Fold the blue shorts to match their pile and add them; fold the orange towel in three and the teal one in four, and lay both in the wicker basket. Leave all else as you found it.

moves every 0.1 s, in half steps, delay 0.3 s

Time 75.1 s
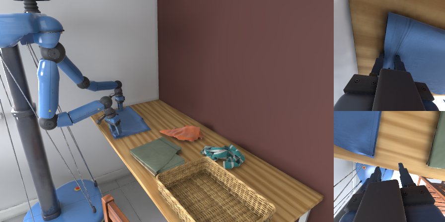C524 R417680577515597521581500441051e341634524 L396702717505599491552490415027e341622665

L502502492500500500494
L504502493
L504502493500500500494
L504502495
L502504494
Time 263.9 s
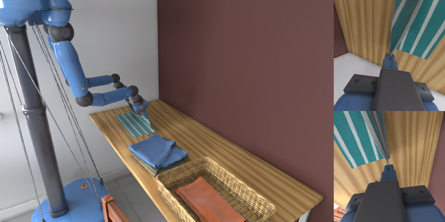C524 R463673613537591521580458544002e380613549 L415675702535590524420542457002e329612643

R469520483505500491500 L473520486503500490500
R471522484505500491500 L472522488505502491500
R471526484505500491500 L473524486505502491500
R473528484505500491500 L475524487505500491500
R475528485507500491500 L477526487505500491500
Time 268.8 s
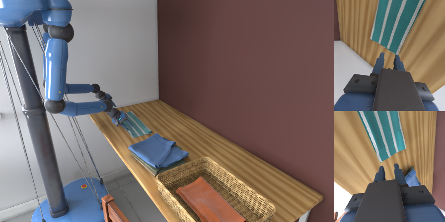C524 R436680596552581528578442522032e354610523 L389683688546585526439552440029e304611623

R509456496506516508500 L505468504484470506500
R511456497506516508500 L505470504484470506500
R511458497506516508503 L505472505486468506500
R511460497506516508500 L509472507486470506500
R514460496506516508500 L509474505486470506504
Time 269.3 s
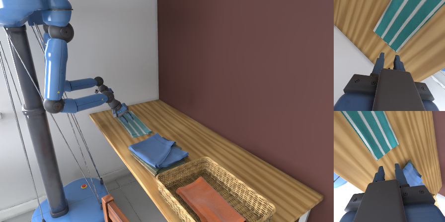C524 R438667595549583525585448506032e353610524 L389673689533591525457538418029e307612627

R515460498506516508500 L511474505486470504500
R515462500506514508504 L512474508484470504500
R515464498506516508500 L512476510484470506500
R517466499506516508500 L512478510486470506500
R519468499506516508500 L514480508486470506500
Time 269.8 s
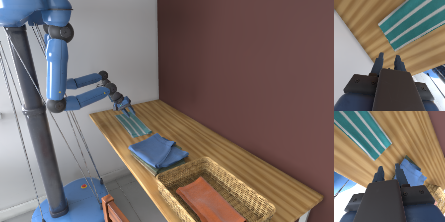C524 R442655594546586523589455490036e355611528 L392666691522596520482524405033e315613633

R519470499506516508500 L516482509486470506500
R521474500506516508503 L518482509484470506500
R521476500506516508500 L518484509484470506503
R521478500506514510500 L520486512486470506500
R523480498506516508500 L521490512486470506500
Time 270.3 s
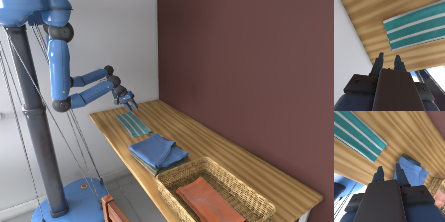C524 R447646594543588522589463473039e361612534 L396660694511599511510510401033e326613641

R525482501504516507500 L521492512486470504500
R523486500504514507500 L521492512486472504500
R519490499505512505500 L518496509488476505500
R515494500503510505500 L512498508491482504500
L507498504
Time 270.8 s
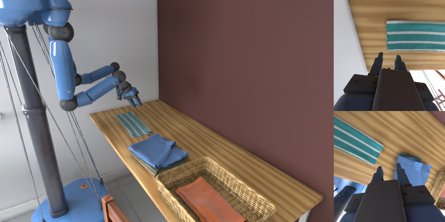C524 R453641594539590520587472458039e368613540 L401657697505600499538497408036e337610650

hold
hold
hold
hold
hold
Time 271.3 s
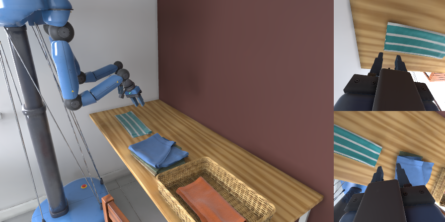C524 R456640594537591520585476453039e370613541 L404657698503600494548493413036e340609653

hold
L500502500
hold
hold
R500498500502500501500 L500498500
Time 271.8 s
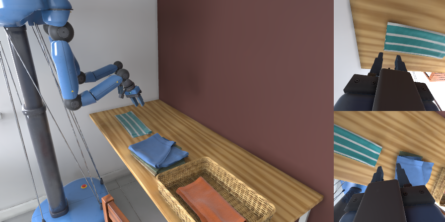C524 R456640594537591520585475453039e370613541 L404657698503600494548493412036e340609653

hold
R500502500 L500502500
R500512500e500512500 L500512500e500512500
R500526500e500526500 L500524500e500528500
R500536500e500538500 L500536500e500538500
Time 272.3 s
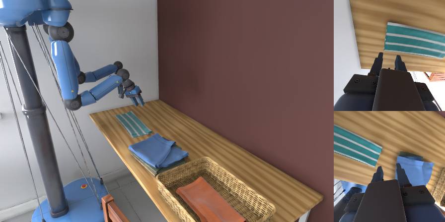C524 R456640594537591521585476453039e370613541 L404657698503600494548493412036e340609653

R500544500e498540499 L500544500e498542499
R500552500e497540497 L500550500e498542499
R500546500e498540499 L500546500e498540499
R500538500e500540500 L500540500e500540500
R500536500e500540500 L500538500e500540500
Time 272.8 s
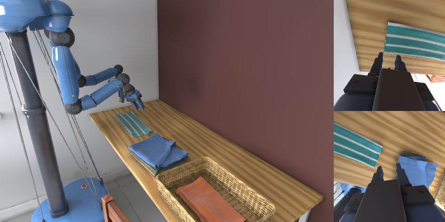C524 R456650594537591521585476453039e370623541 L404667698503600494548493412036e340619653

R500538500e500540500 L500538500e500540500
R500540500e500540500 L500538500e500540500
R500538500e500540500 L500538500e500540500
R500540500e500540500 L500540500e498540499
R500540500e500540500 L500540500e498540499
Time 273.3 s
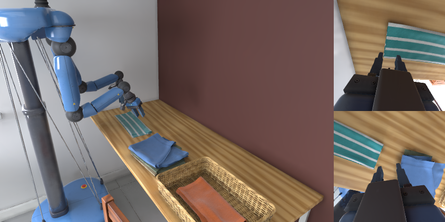C524 R456661594537591521585476453039e370634541 L404679698503600494548493412036e340630653

R498538499e500540500 L498538499e498540499
R498538499e500540500 L498538499e500540500
R500534500e502540501 L500534500e500540500
R500526500e503540503 L500526500e502540501
R500512500e503524503 L500512500e500524500
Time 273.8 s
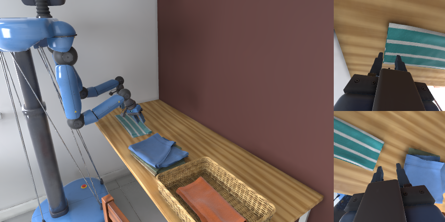C524 R456673594537591521585476453039e370646541 L404690698503600494548493412036e340641653

hold
L500500500
hold
hold
hold
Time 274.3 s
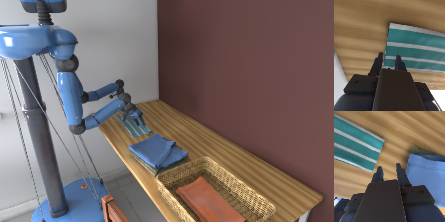C524 R456677594537591521585476453039e371651541 L404694698503600494548493412036e340647653

L500506500
L500512500
L499518502
L499524502500498500503
L499526502
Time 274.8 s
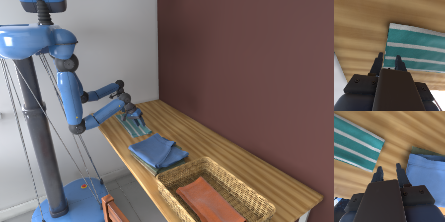C524 R456677594537591521585476453039e370651541 L404696698503600494548493412036e340647653

L499524502501500498504
L499520502
L500514500500500500494
L501506498
L503504497500500500488
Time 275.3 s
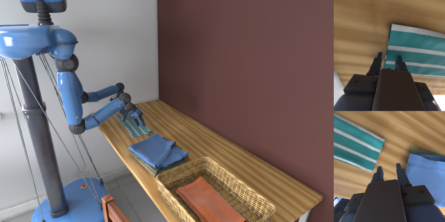C524 R456677594537591521585476453039e370651541 L404702699504600494548493413040e340647653

L504504495
L504502495500500500488
L504502493
L504502495500500500492
L502502494
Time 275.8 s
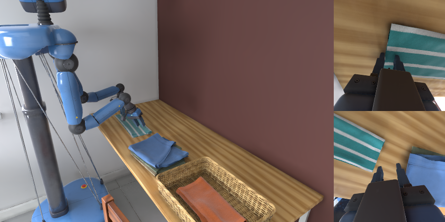C524 R455677594537591521585476453039e370651541 L404703698503600494548493413023e340647652

R500500500 L501502496500500500494
L501502496
L502502494498500499495
L502502494
L502506494500500500500
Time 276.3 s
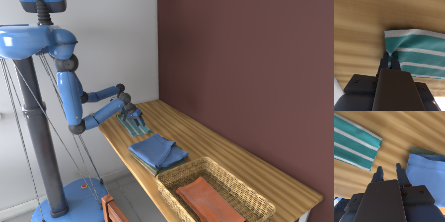C524 R455677594537591521585476453039e370651541 L405703697503600494548494413012e340647652

L502508494
L502508494
hold
hold
hold
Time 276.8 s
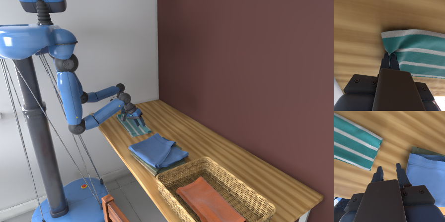C524 R455677594537591521585476453039e370651541 L406702696504600494548493413007e340647652

R505496497 L499498498
R508490494 L499486498
R512482489 L501470496
R515478483 L503456497500500500495
R517476478 L504450495501500498500
R517476476500502500500 L505450491501500496500
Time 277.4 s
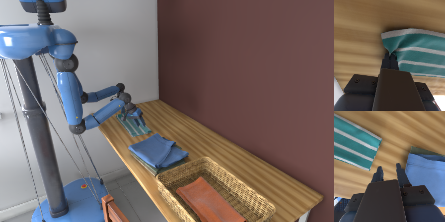C524 R457676593537591521585476453039e371651542 L406700696503600494548493413004e340647652

R518478474500504500500 L506454487501500496500
R518480472500504500500 L507456483503500497500
R518482472502504501500 L510458480503500497500
R520480472502504501500 L512460479501498496500
R521480471502504501500 L513460475502498494500
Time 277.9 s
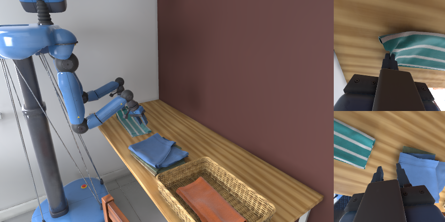C524 R461669586537591520584476452039e375651543 L407686693506600495548493413003e340647651

R519480468502504501500 L514462473504500493500
R519480468501504502500 L514466471504500493500
R521480471500506500500 L517468469504500495500
R518484472500506500500 L519470468505500495500
R518484472502504501500 L520472466506500493500
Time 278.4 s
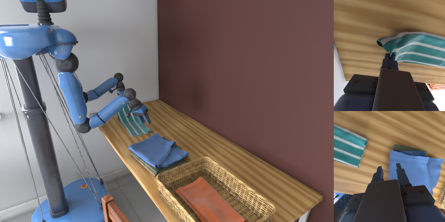C524 R467664578537591521583478448039e380650544 L411675687511599499548493413003e341647649

R521484471501504502500 L519478462504500493500
R521484471501506502500 L520484460506500493500
R520484472502506501500 L522488460505500495500
R518486472502504501500 L522490458505500497500
R518486472502504501500 L522492458507500498500
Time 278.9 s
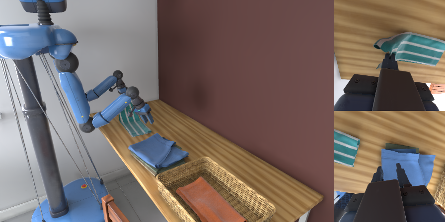C524 R473659570537591520580480444039e386649544 L416668677517598504548495412003e341647645

R517488476502504501500 L522494460507500498500
R514492481502504501500 L517496469
R510494486 L512498479502500499500
L507498490
L501500496
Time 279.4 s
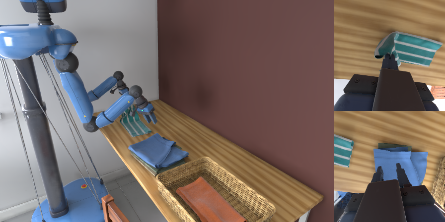C524 R478656563537591521578482440039e391648544 L422666666520598510548499412003e343647642

hold
hold
hold
R501500498
hold
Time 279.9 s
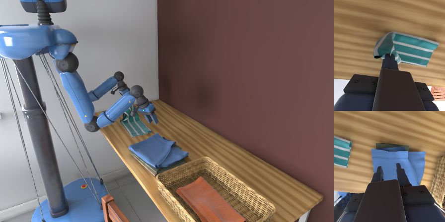C524 R479655561537591520577482439039e392648543 L423666663520597511548500412003e344647641

hold
hold
hold
hold
hold
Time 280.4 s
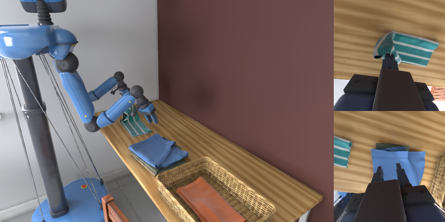C524 R479655561537591520577482439039e392648543 L423666663520597511548500412003e344647641

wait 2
B500498500
B500490500
B500477500
B500465500
B500458500
B500458500
B500465500
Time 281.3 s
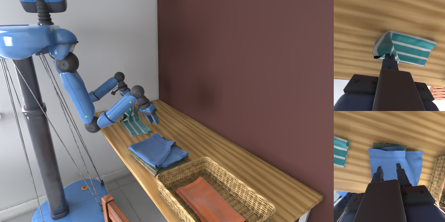C524 R483655555538591520577481440039e396648536 L427666657520597510548499412003e348647634

B500478500
B500492501
hold
L495500509
hold
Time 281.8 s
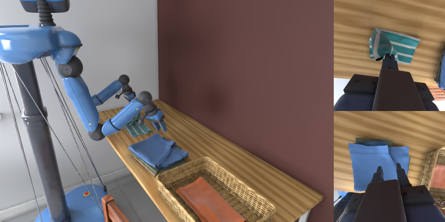C524 R492656538537591521578482439039e404648521 L436666640520597511548500412003e356647619

hold
hold
hold
hold
hold
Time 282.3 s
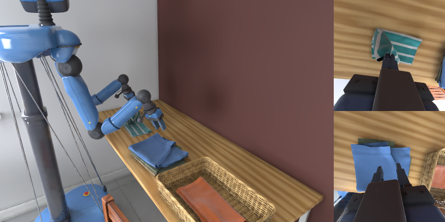C524 R491655540537591520578482440039e404648522 L435666642520597511548500412003e355647620

hold
hold
hold
hold
hold
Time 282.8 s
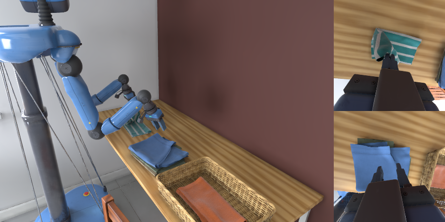C524 R491655540537591520578482440039e404648522 L435666642520597510548499412003e355647620

L507500498504504501500
L514500494505510504500
L524502490509516507500
L531504486512518508500
L532506484513520506500
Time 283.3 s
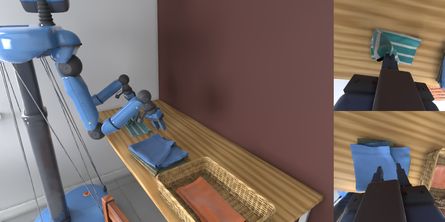C524 R491655540537591520578482440039e404648522 L437666642519597512545502411003e357647620

L531508486513522506500
L529510487515522506500
L527512487515520506500
L527516487515520506500
L526520489515520506500
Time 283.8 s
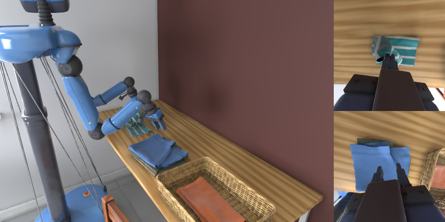C524 R491655540537591520578482440039e404648522 L445668638516597521526516405003e364644618

L524522488515520504500
L522524488513520504500
L517520490511516505500
L510514494507510504500
L505508497504506501500
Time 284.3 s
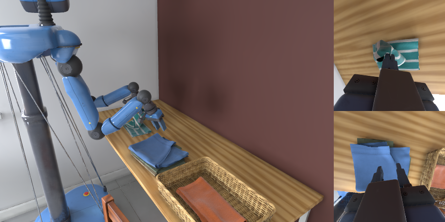C524 R491655540537591520578482440039e404648522 L453674634515594531507531405002e367643615

hold
hold
hold
hold
hold
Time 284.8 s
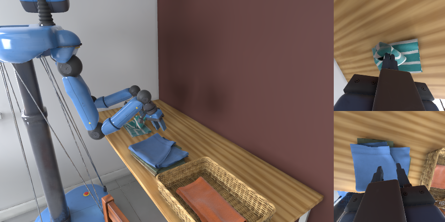C524 R491655540537591520578482440039e404648522 L454676634515593534501534406002e368643614

hold
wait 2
L498500493504496501500
L498502487505492504500
L498502479507488504500
L497504474509482505500
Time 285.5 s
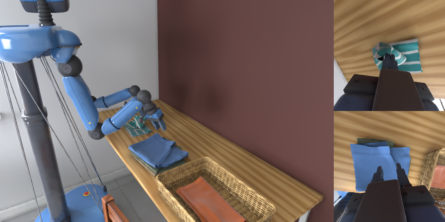C524 R491655540537591520578482440039e404648522 L454676633514593535502535406002e368642614

L494508471510480507500
L494508471510482507500
L496508472510482507500
L496508472510480507500
L493510473510480507500
